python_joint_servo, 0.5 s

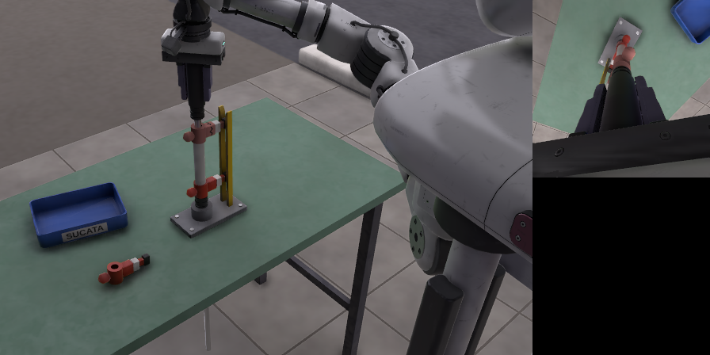R joints 28 108 -78 74 -76 106 -89, 802 116 320, 0 0 -100, 64 77 0, 34. Torso joints 559. Base. Camera -148 583 871, 68 -45 -58, -54 -84 3
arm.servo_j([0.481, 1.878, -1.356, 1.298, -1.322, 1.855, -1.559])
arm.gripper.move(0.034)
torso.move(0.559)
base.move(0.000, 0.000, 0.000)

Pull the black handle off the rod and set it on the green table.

arm.servo_j([0.464, 1.905, -1.346, 1.254, -1.309, 1.885, -1.576])
arm.gripper.move(0.001)
